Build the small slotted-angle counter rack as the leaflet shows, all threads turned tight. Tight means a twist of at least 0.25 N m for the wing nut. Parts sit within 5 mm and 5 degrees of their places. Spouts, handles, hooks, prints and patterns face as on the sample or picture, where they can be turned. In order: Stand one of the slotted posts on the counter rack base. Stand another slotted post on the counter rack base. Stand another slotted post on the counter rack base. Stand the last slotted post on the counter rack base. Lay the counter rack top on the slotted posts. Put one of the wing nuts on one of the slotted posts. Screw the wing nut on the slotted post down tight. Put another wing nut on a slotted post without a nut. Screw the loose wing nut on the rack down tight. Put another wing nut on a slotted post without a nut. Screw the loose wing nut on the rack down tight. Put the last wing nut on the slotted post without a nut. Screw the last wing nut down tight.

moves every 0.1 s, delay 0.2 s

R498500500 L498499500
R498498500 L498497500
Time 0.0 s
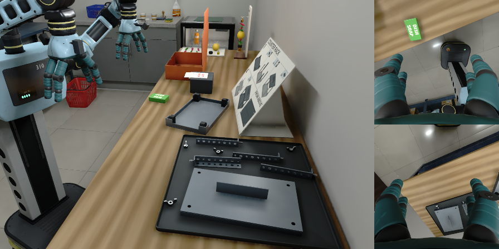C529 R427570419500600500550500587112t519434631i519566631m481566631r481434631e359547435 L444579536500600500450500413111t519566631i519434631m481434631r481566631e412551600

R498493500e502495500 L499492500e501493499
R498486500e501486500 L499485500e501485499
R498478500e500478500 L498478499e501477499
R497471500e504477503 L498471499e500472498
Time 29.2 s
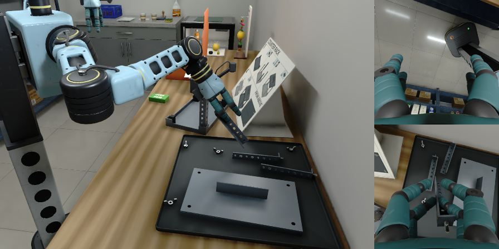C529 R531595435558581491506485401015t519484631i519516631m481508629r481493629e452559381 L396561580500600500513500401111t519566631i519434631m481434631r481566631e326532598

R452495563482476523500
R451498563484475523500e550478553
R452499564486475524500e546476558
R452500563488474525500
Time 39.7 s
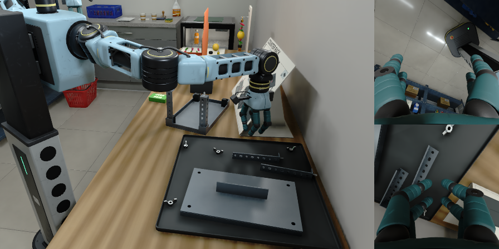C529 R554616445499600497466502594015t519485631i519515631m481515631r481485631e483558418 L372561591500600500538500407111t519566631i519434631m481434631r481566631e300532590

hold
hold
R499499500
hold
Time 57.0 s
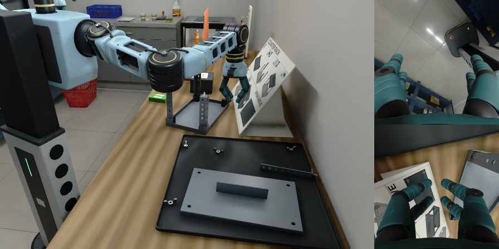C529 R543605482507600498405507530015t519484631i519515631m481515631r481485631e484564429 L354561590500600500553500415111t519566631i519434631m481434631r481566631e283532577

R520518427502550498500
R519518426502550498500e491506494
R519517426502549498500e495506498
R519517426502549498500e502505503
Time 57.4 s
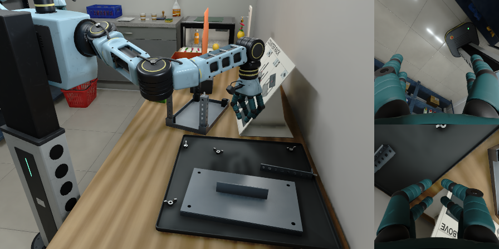C529 R551611455507600497443506582015t519484631i519515631m481515631r481485631e478567424 L354561590500600500553500415111t519566631i519434631m481434631r481566631e283532577

R519516428502548498500
R517515436502543498500
R513512448501535499500
R507507466500522499500
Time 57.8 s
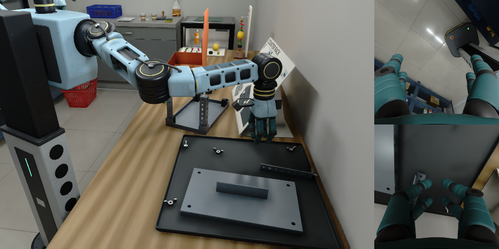C529 R558617430507600497497503600015t519484631i519515631m481515631r481485631e478568425 L354561590500600500553500415111t519566631i519434631m481434631r481566631e283532577

R503502483499511499500
hold
hold
hold
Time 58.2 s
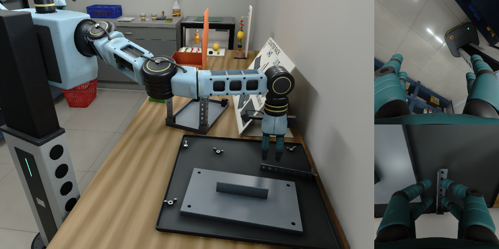C529 R562621416506600497529501596015t519484631i519515631m481515631r481485631e482567428 L354561590500600500553500415111t519566631i519434631m481434631r481566631e283532577

R499499499500500500500
hold
hold
hold
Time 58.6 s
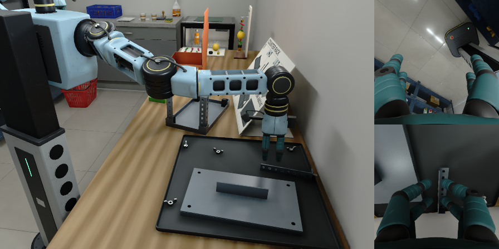C529 R562621416507600496529501596015t519484631i519515631m481515631r481485631e482567428 L354561590500600500553500415111t519566631i519434631m481434631r481566631e283532577

hold
hold
R499499501
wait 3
R499512502501501500500
R500524504501502500500
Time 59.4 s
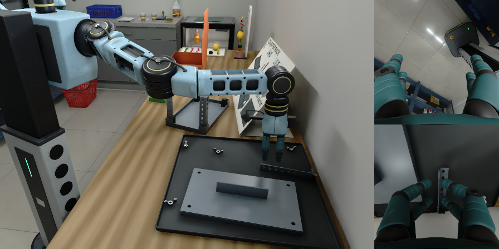C529 R562621416507600496529501596015t519484631i519515631m481515631r481485631e482567428 L354561590500600500553500415111t519566631i519434631m481434631r481566631e283532577

R499530504
R499527502
R499520500e502508504
R499514500
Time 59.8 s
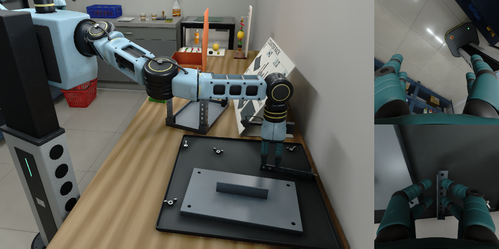C529 R562626417506600497531501595015t519484631i519515631m481515631r481485631e483568428 L354561590500600500553500415111t519566631i519434631m481434631r481566631e283532577

R499507500
hold
hold
hold
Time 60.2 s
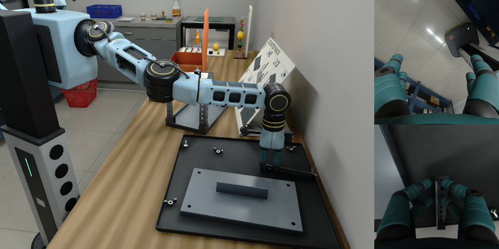C529 R562633417506600497531501595015t519484631i519515631m481515631r481485631e483570430 L354561590500600500553500415111t519566631i519434631m481434631r481566631e283532577

R499500500t500506500i500495500m500495500r500504500
R499501500
Rt500506500i500495500m500495500r500504500
Rt500506500i500495500m500495500r500504500
Rt500506500i500495500m500495500r500504500
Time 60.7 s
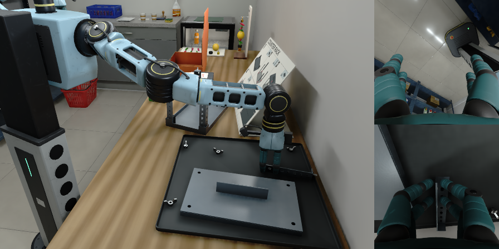C529 R562633417506600497531501595011t519487631i519514631m481513631r481486631e483570430 L354561590500600500553500415111t519566631i519434631m481434631r481566631e283532577

R498500500t500501499i500495500m500495500r500504500
R492498502i500495500m500499500r500504500
R485497505i500501500r500502500
R474497508t500515494i500484492m500482491r500517492
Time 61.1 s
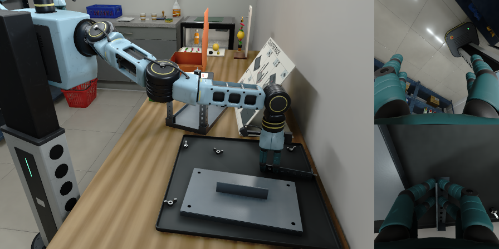C529 R562633417506600497531501595000t519492632i519509631m481509631r481491631e483570430 L353561590500600500553500415111t519566631i519434631m481434631r481566631e283532577

R466497510t500526486i500469478m500467477r500531478
R461497511t500531479i500459464m500458463r500540465e463512477
R460497512t500529480m500459464e463512480
R460498513e465512484
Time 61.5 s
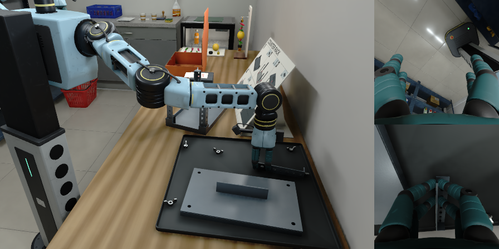C529 R555633420507600497531501595000t519495630i519507631m481507631r481493631e475572423 L354561590500600500553500415111t519566631i519434631m481434631r481566631e283532577

R462499512t500528481r500538467
R470501510
R479502507
R489502504
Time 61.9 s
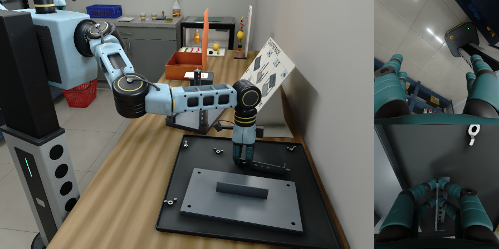C529 R542633424507600497531501595000t519495630i519507631m481506631r481494630e462576417 L354561590500600500553500415111t519566631i519434631m481434631r481566631e283532577

hold
hold
R499500500
hold
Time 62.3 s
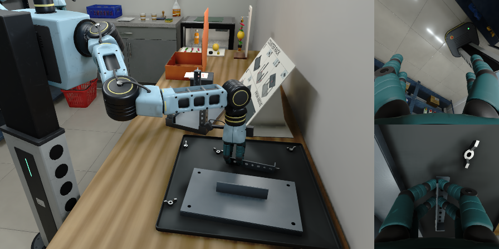C529 R537633426507600497531501595000t519495630i519507631m481506631r481494630e458577415 L353561590500600500553500415111t519566631i519434631m481434631r481566631e283532577

hold
Rt500515492i500476485m500476485r500522486
R499499500t500499500i500499500m500499500r500499500
R499498500t500498500i500502500m500502500r500498500
R501498499t500496500i500504500m500504500r500496500
R508498497500500501500t500493500i500507500m500508500r500493500
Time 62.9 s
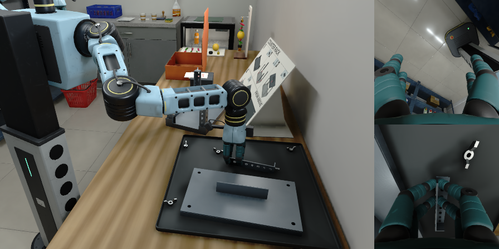C529 R537633426506600497531501595000t519493631i519508631m481507631r481492631e458577415 L354561590500600500553500415111t519566631i519434631m481434631r481566631e283532577

R516499494501500502500t500491500i500508499m500508499r500492500
R526501491502500504500t500494500i500505500m500506500r500495500
R533503489502500504500i500502500
R533502489501500504500m500501500
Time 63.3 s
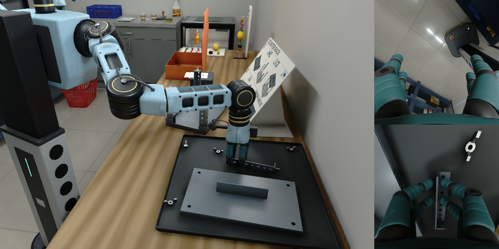C529 R539633425505600498531501595011t519487631i519514631m481513631r481486631e461576416 L353561590500600500553500415111t519566631i519434631m481434631r481566631e283532577

R527501491e534495519
R517500494500500501500
hold
hold
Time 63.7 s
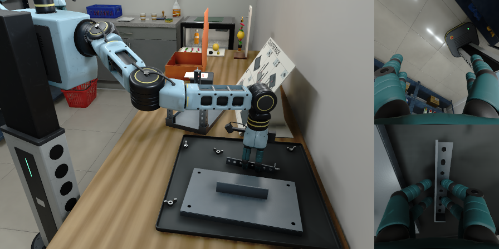C529 R550634421500600500531500595015t519484630i519516631m481516631r481484631e473573422 L354561590500600500553500415111t519566631i519434631m481434631r481566631e283532577

hold
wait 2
Rm500493500r500508500
Rt500500501m500483493r500517493
Rm500500501r500517493
